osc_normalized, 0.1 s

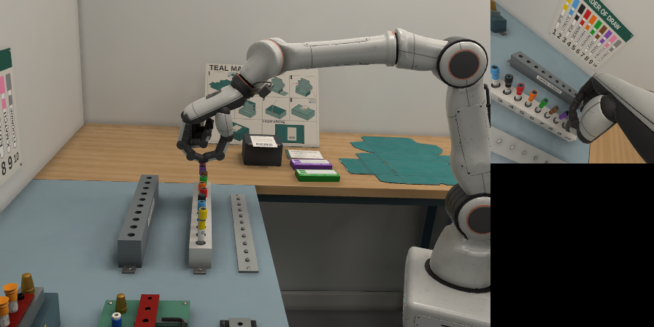R 696 173 127, 4 1 -100, 92 39 4, 0, tips 24 58 153, 27 72 156, 9 61 99, -14 57 88, -30 57 80. Camera 268 1183 514, 29 -90 -33, -95 -32 6

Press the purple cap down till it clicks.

[-0.002, 0.003, -0.028, 0.000, 0.000, 0.000, 1.00, 0.000, 0.000, 0.000, 0.000, 0.000, 0.000, 0.000, 0.000, 0.000, 0.000, 0.002, -0.007, -0.002, 0.002, -0.007]
